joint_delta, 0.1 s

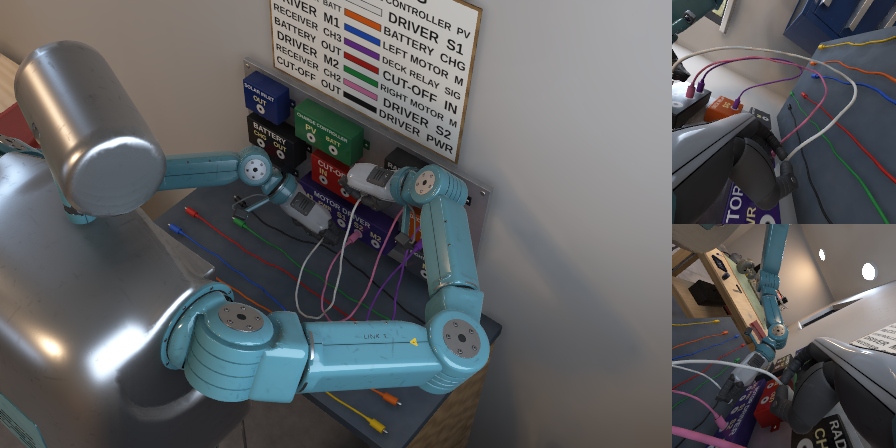R joints 64 39 -62 88 111 -54 -73, 505 -74 269, 26 37 -89, -16 93 34, 0, tips 18 37 106, 19 53 108, 7 44 65. L joints 43 19 -56 73 73 -44 -65, 515 15 77, 33 -15 -93, -4 98 -18, 0, tips 18 -36 106, 19 -54 108, 6 -44 67. Torso joints 451. Base. Camera -295 -671 1308, 52 42 -74, 64 -77 0

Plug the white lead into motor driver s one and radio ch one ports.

R500487496493491506504500t500503499i501497498m500500500 Lt500498499i500502499m500500499 B500500500
